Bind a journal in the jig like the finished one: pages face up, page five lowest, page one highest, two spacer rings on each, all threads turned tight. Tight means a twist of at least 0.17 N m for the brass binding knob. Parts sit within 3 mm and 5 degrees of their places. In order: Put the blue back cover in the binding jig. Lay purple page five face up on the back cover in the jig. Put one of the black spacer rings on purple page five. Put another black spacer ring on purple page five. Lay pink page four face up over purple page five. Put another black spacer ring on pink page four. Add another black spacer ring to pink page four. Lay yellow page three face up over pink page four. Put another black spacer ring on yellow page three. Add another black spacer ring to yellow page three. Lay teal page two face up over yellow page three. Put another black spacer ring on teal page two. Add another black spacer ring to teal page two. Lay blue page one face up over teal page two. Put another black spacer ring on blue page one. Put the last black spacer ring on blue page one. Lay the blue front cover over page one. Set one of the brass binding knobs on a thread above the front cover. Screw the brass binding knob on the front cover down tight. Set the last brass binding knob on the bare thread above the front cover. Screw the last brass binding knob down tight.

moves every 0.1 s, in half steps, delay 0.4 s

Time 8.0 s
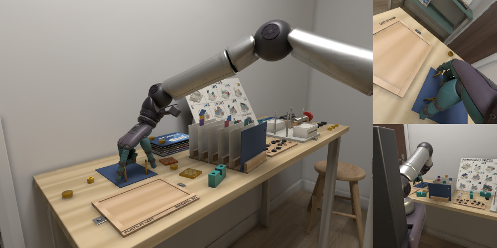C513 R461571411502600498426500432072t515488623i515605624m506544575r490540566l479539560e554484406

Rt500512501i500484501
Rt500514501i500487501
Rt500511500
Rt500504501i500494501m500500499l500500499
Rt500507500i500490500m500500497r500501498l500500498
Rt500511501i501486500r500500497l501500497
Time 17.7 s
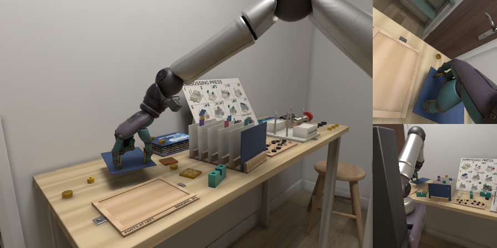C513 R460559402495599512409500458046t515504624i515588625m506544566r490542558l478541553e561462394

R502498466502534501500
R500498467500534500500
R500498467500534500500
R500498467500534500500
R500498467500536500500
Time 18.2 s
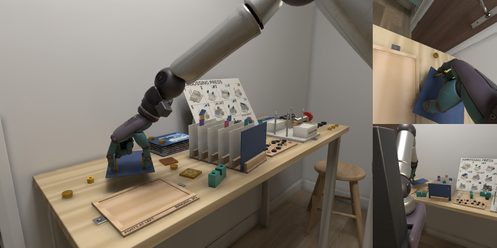C513 R460559395498599513402500482046t515504624i515588625m506544566r490542558l478541553e558457381

R500498467503536500500
R501498470503534500500
R502498468503534500500
R501496470500534500500
R500498467500534500500
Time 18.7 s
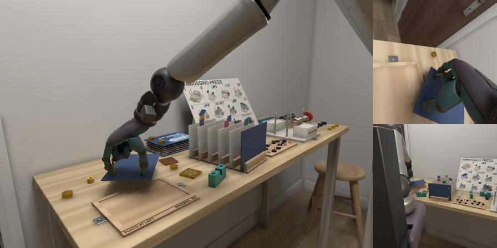C513 R460560388501599512400501507046t515504624i515588625m506544566r490542558l478541553e555455362

R499498469500534500500
R500498467502534501500
R499498469502536501500
R500498467502534501500
R499498469503534500500
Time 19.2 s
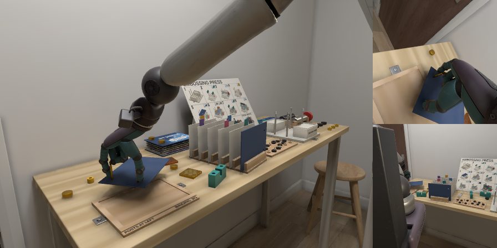C513 R460560381505599512405501532046t515504624i515588625m506544566r490542558l478541553e553459341

R502498468501534498500
R500498467503534500500
R501504470502534501500
R501516473502530501500
R500526480500524500500
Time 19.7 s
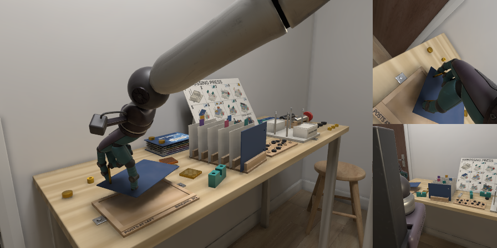C513 R459560374507599511416500554046t515504624i515588625m506544566r490542558l478541553e552468323

R503534487
R502530494500508500500
hold
hold
hold
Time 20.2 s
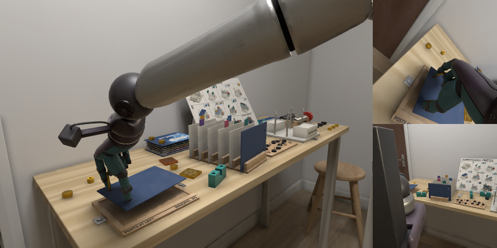C513 R459563368510599510430500571046t515504624i515588625m506544566r490542558l478541553e552478312

hold
R503504502497504500500
R503510502495508503500
R503516502496510505500
R503516502496508505500
R504512501495504506500
R504506501493502509500
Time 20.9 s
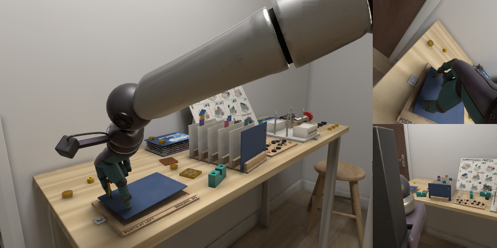C513 R459566367510599509432500573046t515504624i515588625m506544566r490542558l478541553e551482311

R504502501491500511500
R504498501490500513500e505486504
R503498502
R503498502
hold
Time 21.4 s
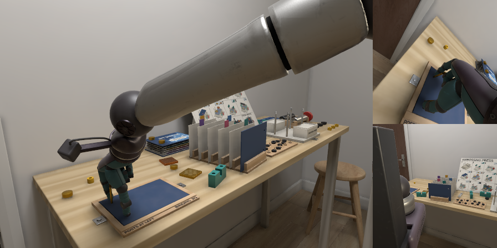C513 R459570368506600505435500576046t515504624i515588625m506544566r490542558l478541553e550482311

hold
Rt501506500i500494500
Rt500502500i500498500
Rt500499500i500501500
Rt500497500i500503500
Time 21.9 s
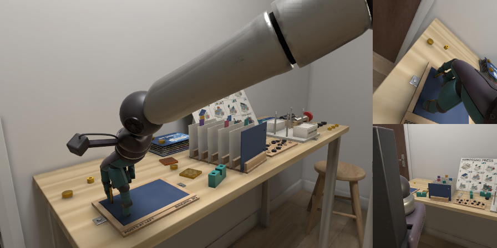C513 R459570368501600500435500576047t515504624i515588625m506544566r490542558l478541553e551480311

Rt500495500i500505500
Rt500487499i500514499m500500504r500498503l500500502
Rt500490500i500511500m500500506r500499505l500500503
Rm500500506l500499503
Rm500500504r500501503l500500503
Rr500500502l500500502
R503496500m500500502r500500502l500500502
R502480501499500502500m500500501
R502460501r500499501
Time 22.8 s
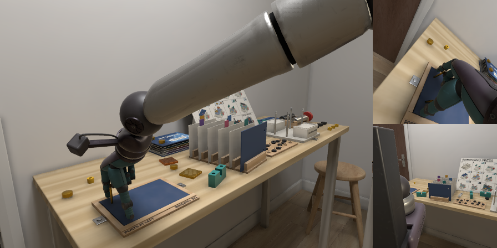C513 R459570368500600501435500576068t515491624i514603624m506544571r490541562l478540556e551480311

R502440501r500499501
R503430500l501499501
R503432500r500500501
R503442500
R503462502
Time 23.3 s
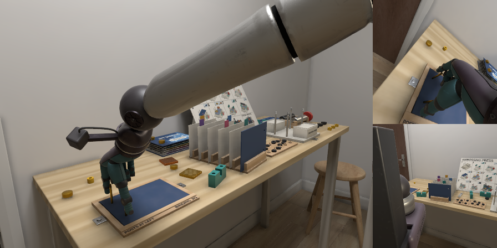C513 R459566368500600500435500576067t515491624i515602625m506544574r490541565l478540558e551479312

R502480501
hold
hold
hold
hold
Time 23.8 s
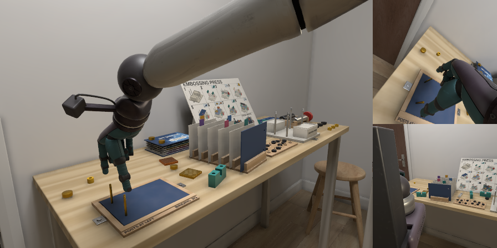C513 R459554368500600500435500576067t515491624i515602625m506544574r490540566l479539559e555473313

B502505497
B507513492
B512523486
B517531481
B521539476
B525545472
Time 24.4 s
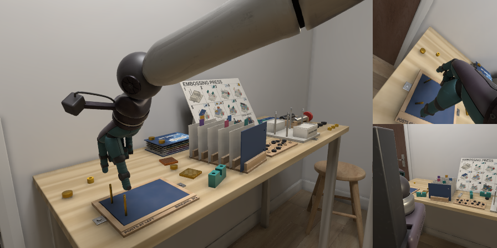C513 R459554368500600500436500577067t515491624i515602625m506544574r490540566l479539559e554472312

B528551468
B530555465
B532558463
B533559463
B533559463
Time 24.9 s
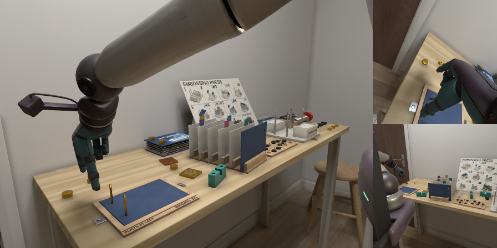C513 R442554369500600500443500582067t515491624i515602625m506544574r490540566l479539559e535473307

B532558463
B530555465
B528551468
B525546472
B521539475
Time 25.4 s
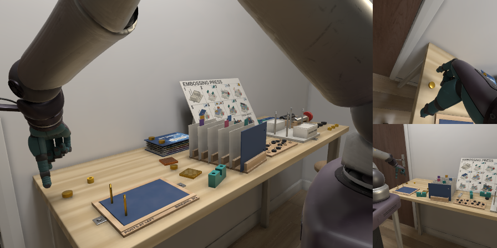C513 R417554375500600500455500589067t515491624i515602625m506544574r490540566l479539559e501472300

B517531480
B512523485
B507514491
hold
hold
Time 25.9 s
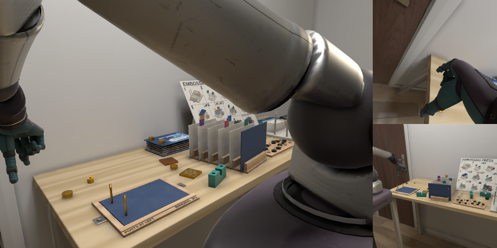C513 R397554382500600500465500594067t515491624i515602625m506544574r490540566l479539559e472472299

B500500500
Ri501500500m500500501
Ri503501500m499501514
Rt500498499i506503499m499512534
Rt500497499i507504499m499542546
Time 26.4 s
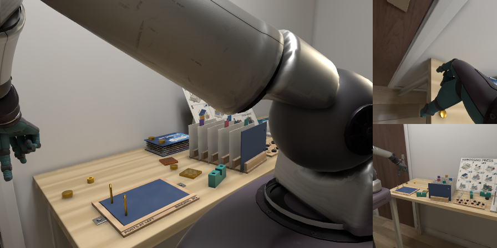C513 R395554384500600500467500594067t515491624i515602625m506544574r490540566l479539559e464472299

Ri506504499m501554533
Rm501543513
Rm501525501
hold
hold
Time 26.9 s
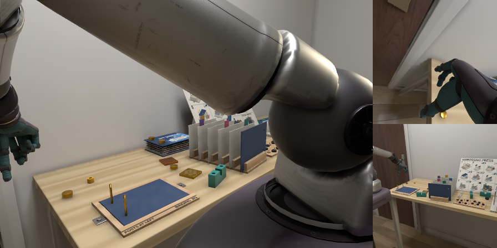C513 R394554384500600500467500594082t515489623i522602626m505570620r490540566l479539559e464472299

Rt500502501i500498501m500498501
R510494503499494497500t500517502i500488501m500487501
R517492507497486497500t500516501m500488500
R527498513494474494500t501511500i500490499m500489499
R535506517492464491500i500490500m500489500
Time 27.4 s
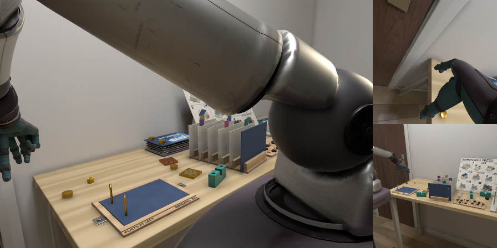C513 R394554384500600500467500594096t515488623i524605625m506605625r490540566l479539559e464472299

R540516519491458489500i500489500m500488500
R544518520491456489500t500502498i500488500m500488500
R546520521490456486500t500510500i500489500m500488500
R547520519490456486500t500512500i500488500m500488500
R547520519488454486500t500511500i500488500m500488500
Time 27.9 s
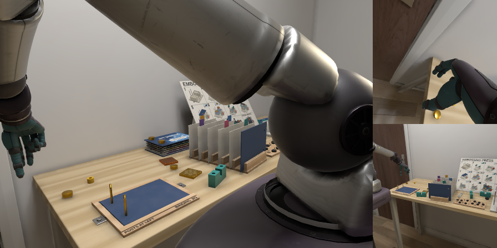C513 R398555386505600497453505588067t515505625i524587626m506587625r490540566l479539559e466466304

R548518519488454486500t500510500i500487500m500488500
R553516518487456488500t500511500i500494500m500495500
R555514517485456487500t500511500i500495500m500495500
R557508518485456489500t500511500
R560504516483456488500t500503499i500496499m500496499r500500499
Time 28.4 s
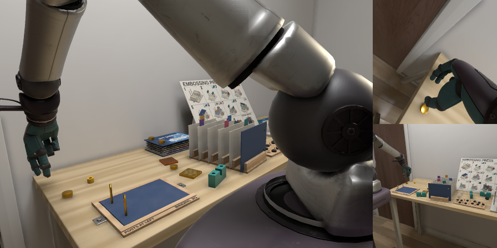C513 R408559390517598493428517567035t515517624i524567626m506567626r490540566l479539559e473457322

R564498516483456488500t499504500i500500499m500499500r500499500
R567494514480458490500i500501500e533494556
R571488514480458490500
R574484512479458487500
R574482510479458487500t500501500r500501500
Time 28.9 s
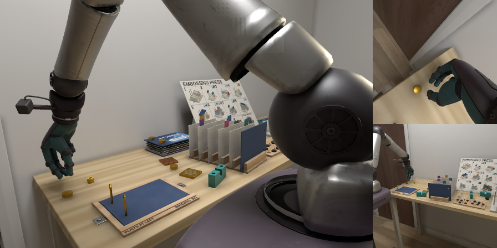C513 R420562394529595489413530539014t516530624i524559625m506560625r490540566l479539559e481454339

R574480510481458486500
R574480510481458486500
R575478509481458486500
R572480510482458484500
R572480510482458484500
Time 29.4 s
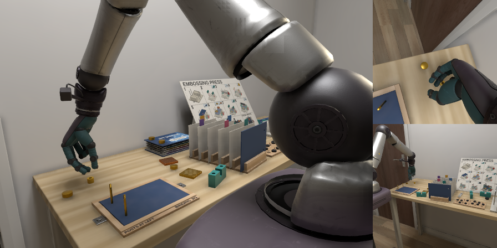C513 R435559396541590487409542506013t515533625i524561626m506560626r490540566l479539559e487452349

R570482509484458483500
R570482511484458483500
R566482510484458483500
R565482512483458482500
R564484511483458482500
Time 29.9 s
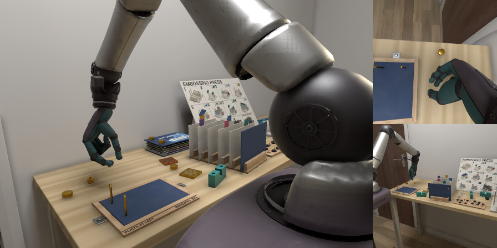C513 R450555398554584490418550473012t515533625i524561626m506560626r490540566l479539559e492453355

R564484511485458481500
R561484513485458481500
R558486514485458481500
R556486515485460481500e487516507
R553488517483460480500
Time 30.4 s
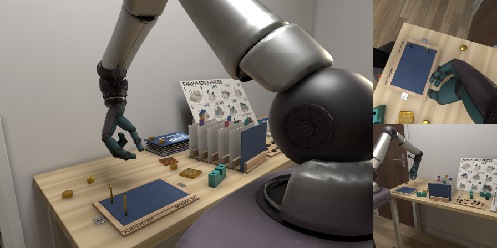C513 R464551401566576500437554444012t515533625i524561626m506560626r490540566l479539559e493454359

R551486518483458480500
R548488519483458482500
R548490521484458483500
R546490521485460481500
R543490522483460480500
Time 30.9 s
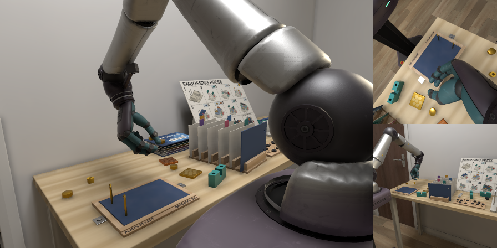C513 R477548405573567513465553423012t515533625i524561626m506560626r490540566l479539559e492457361

R539492523483460480500
R536492526483460480500
R535494528483460480500
R533494529483460480500
R532494531481460480500
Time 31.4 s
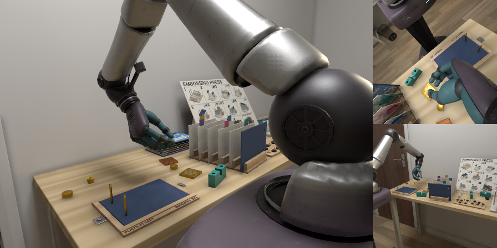C513 R486546410576559528498546411012t515533625i524561626m506560626r490540566l479539559e490459362

R530494532481460480500
R528496532481460481500
R527496534481460481500
R527496535481460481500
R526496537481460480500
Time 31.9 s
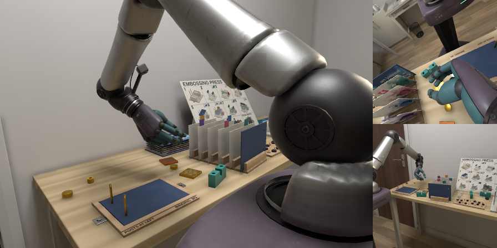C513 R493545417573553543530532410012t515533625i524561626m506560626r490540566l479539559e488461363

R524498537481460480500
R524500539481460481500
R523502541483464482500
R526508539487472488500
R524512537492482491500
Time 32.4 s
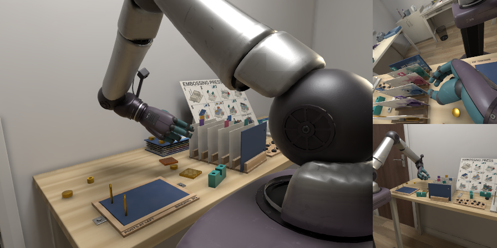C513 R498544426565550557561511421012t515533625i524561626m506560626r490540566l479539559e487463363

R520512525
hold
hold
R503498499500500500500
hold
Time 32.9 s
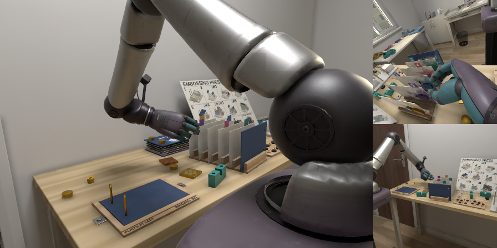C513 R502546434558550564575498434012t515533625i524561626m506560626r490540566l479539559e487464365

hold
R506510514
R512522529500498500500
R520528538
R524528537
R521518525
hold
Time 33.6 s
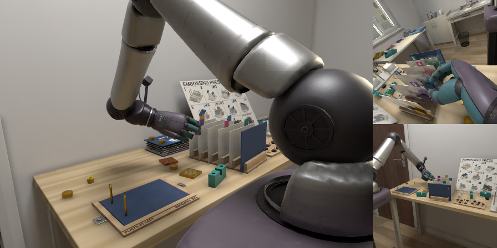C513 R503546435558550564575498434012t515533625i524561626m506560626r490540566l479539559e487465365

hold
hold
hold
Rt500506500i500494500m500494500
hold
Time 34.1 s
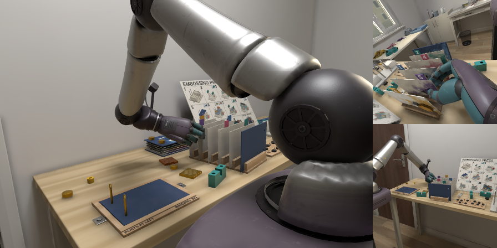C513 R507551442558550565576498434012t515533625i524561626m506560626r490540566l479539559e487469370

Rt500506500i500494500m500494500
Rt500506500i500494500m500499500
R501486498t500503498i499498499m500497498
R500464500t501509496i498495497m500494496r500500498l500500498
R500436500t502517492i497491495m499490495r500500497
R500414500t503520491i498490495m499490494r500500497l501500497
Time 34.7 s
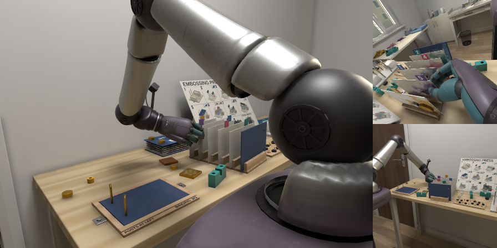C513 R507551442558550565576498435002t515539625i524556626m506556626r490540566l479539559e487469370

R499396496506502502500m499490495r500500497
R500382492515506500500r500500497l501501498
R500386485525510499500r500500497l500500498
R500404479536514499500r500500497l500500498
R499430475542518500500
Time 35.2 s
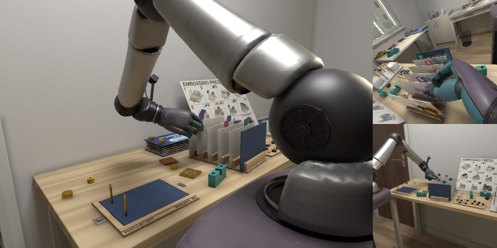C513 R506543442557550565576498435000t515542623i523553625m506554625r490540563l479539557e489464367

R499454475544520501500r500501497l500501498
R498472472543522503500
R500484473542524505500
R498492472544524505500t502518492r499501499l500501499
R499498475544526507500
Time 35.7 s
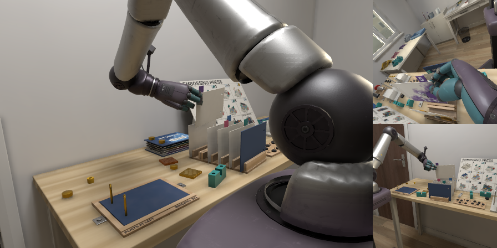C513 R506521439562538569571511430000t515543623i524554625m506554625r491540559l479540554e492455359

R499502475541526509500
R498506474539526510500r500501499l500501499
R498508474539526510500
R497510476538526512500
R497512476538528514500
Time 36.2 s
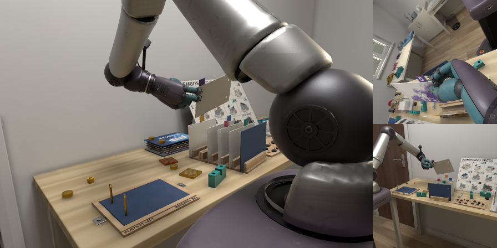C513 R506516433573518566558536427000t515543623i524554625m506554625r490542557l478541552e490455357

R497514476537528516500
R497514476537530516500
R496514474536530518500
R496514474535530517500
R494514473535530517500e497496491
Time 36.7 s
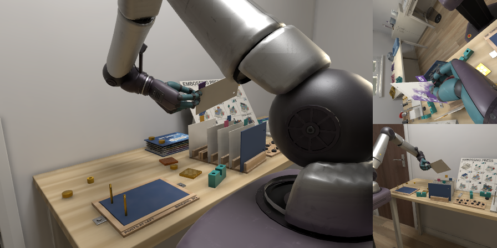C513 R505518428584507554540560431000t515543623i524554625m506554625r490542556l478542551e489456356

R493514475533532516500e496496492
R491512474533534516500e496496492
R487512473531534516500
R485512472529536513500
R482514471527538513500
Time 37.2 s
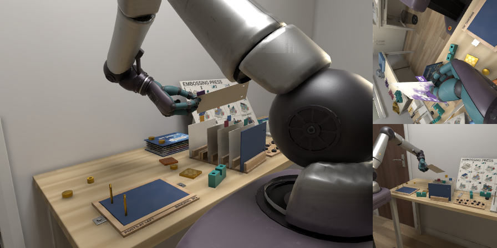C513 R504521422593506537517580443000t515543623i524554625m506554625r490542556l478542551e488455355

R479516473526540510500
R474518475523542507500
R472520477522544505500
R471526478520546504500
R470530480518546503500
